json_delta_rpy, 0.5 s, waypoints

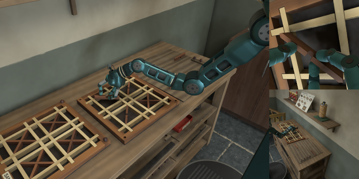R 612 294 63, 30 25 -92, -65 -66 -39, 27, tips 0 -40 153, 11 6 152, -11 6 152. Base. Camera -98 803 745, 57 -56 -60, -70 -71 0

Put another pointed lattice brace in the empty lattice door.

{"arm": {"position": {"x": 0.3, "y": -1.7, "z": -5.7}, "grip": 0.09, "thumb": {"thumb_x": 0.0, "thumb_y": -0.1, "thumb_z": 0.0}, "index": {"index_x": -7.7, "index_y": -4.8, "index_z": -4.0}, "middle": {"middle_x": 7.9, "middle_y": -3.9, "middle_z": -3.9}}}
